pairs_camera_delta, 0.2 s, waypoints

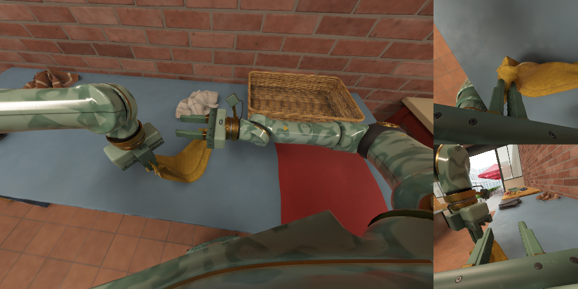R -95 -53 404, -100 -7 4, 8 -81 58, 44. L -188 57 418, 0 58 82, 69 -59 42, 7. Base. Head -15 55. Camera 499, 0 -57 -82

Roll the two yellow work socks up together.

R: position x=+0 y=+0 z=+0 | L: position x=+3 y=-30 z=-10 rotation rx=+0.0 ry=-3.6 rz=-5.1 grip=-1 | base forward=+0 left=+0 turn_left=+0.0
